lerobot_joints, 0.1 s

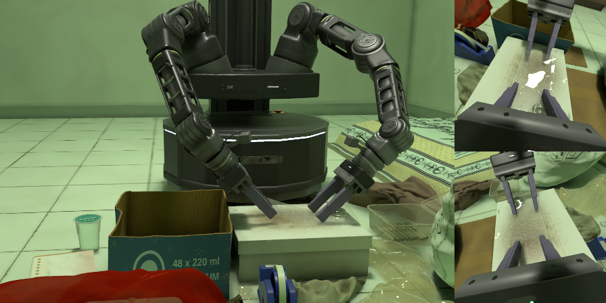R joints 20 87 17 54 6 46 68, 604 -40 127, 1 68 -73, 100 -1 0, 46. L joints 31 95 35 44 -16 56 -109, 607 83 118, 0 -71 -71, -100 1 0, 59. Torso joints 42. Camera 1707 -281 511, -97 12 -21, 12 99 1
{"right_j1.pos": 20.3, "right_j2.pos": 87.3, "right_j3.pos": 17.1, "right_j4.pos": 53.9, "right_j5.pos": 6.3, "right_j6.pos": 46.2, "right_j7.pos": 67.6, "right_grip.pos": 42, "left_j1.pos": 30.7, "left_j2.pos": 94.8, "left_j3.pos": 34.8, "left_j4.pos": 43.8, "left_j5.pos": -15.8, "left_j6.pos": 55.8, "left_j7.pos": -109.3, "left_grip.pos": 54, "t1.pos": 41.9}

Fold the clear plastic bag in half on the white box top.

{"right_j1.pos": 20.3, "right_j2.pos": 88.9, "right_j3.pos": 19.2, "right_j4.pos": 53.3, "right_j5.pos": 7.6, "right_j6.pos": 46.0, "right_j7.pos": 66.2, "right_grip.pos": 42, "left_j1.pos": 30.7, "left_j2.pos": 94.9, "left_j3.pos": 34.6, "left_j4.pos": 43.9, "left_j5.pos": -16.0, "left_j6.pos": 55.5, "left_j7.pos": -109.3, "left_grip.pos": 54, "t1.pos": 41.7}
